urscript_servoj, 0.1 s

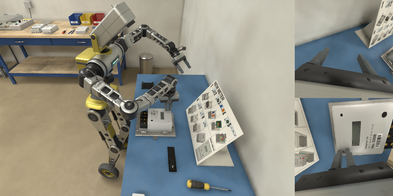R joints 73 22 -73 87 -106 99 126, 477 -76 980, 0 0 -100, -91 -42 0, 14. L joints 114 75 -123 109 -98 30 14, 533 304 1062, 69 -32 -65, -42 -91 0, 90. Torso joints 469. Base. Camera 589 -891 1737, -22 74 -64, 96 29 0
servoj([1.2793, 0.3850, -1.2723, 1.5128, -1.8524, 1.7355, 2.1989]) # right
rq_move(221) # right
servoj([1.9971, 1.3076, -2.1519, 1.9069, -1.7165, 0.5230, 0.2506]) # left
rq_move(46) # left
set_torso([0.469])
set_base([0.000, 0.000, 0.0000])

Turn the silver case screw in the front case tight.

servoj([1.3055, 0.3914, -1.3098, 1.5127, -1.8255, 1.7113, 1.7351]) # right
set_base([0.000, 0.000, -0.0004])
